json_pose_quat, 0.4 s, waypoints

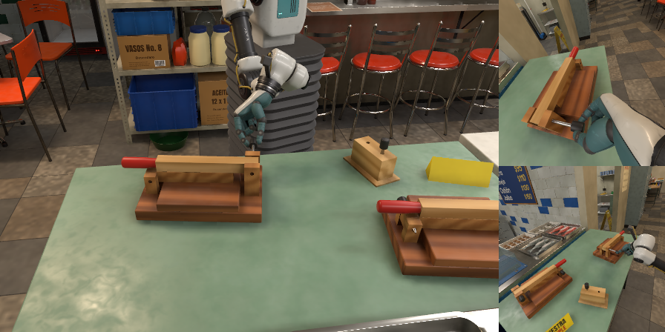R 568 -363 940, 73 -13 -67, -42 -86 -30, 6, tips 15 33 124, 15 63 125, 7 46 63, -10 43 55, -22 42 51. Base. Camera 1381 -745 1479, -75 34 -57, 41 91 0
{"arm": {"position": [0.568, -0.363, 0.940], "rotation": [0.048, -0.876, 0.263, -0.402], "gripper": 0.006, "thumb": [0.015, 0.033, 0.124], "index": [0.015, 0.063, 0.125], "middle": [0.007, 0.046, 0.063], "ring": [-0.010, 0.043, 0.055], "little": [-0.022, 0.042, 0.051]}, "base": [0.000, 0.000, 0.000]}

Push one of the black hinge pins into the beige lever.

{"arm": {"position": [0.601, -0.379, 0.940], "rotation": [0.048, -0.875, 0.263, -0.403], "gripper": 0.000, "thumb": [0.020, 0.069, 0.105], "index": [0.023, 0.026, 0.105], "middle": [0.007, 0.045, 0.063], "ring": [-0.010, 0.044, 0.055], "little": [-0.021, 0.041, 0.051]}}
